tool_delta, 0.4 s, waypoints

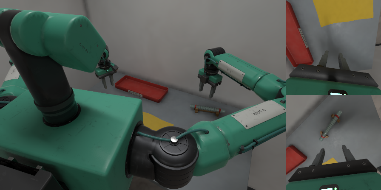R 312 561 721, -1 100 0, 51 0 -86, 60. L -227 565 828, 0 100 0, -79 0 -61, 34. Base. Camera 1627, -3 62 79, 100 4 0

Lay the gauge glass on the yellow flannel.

R527496537501500541500 L492532549501500449500
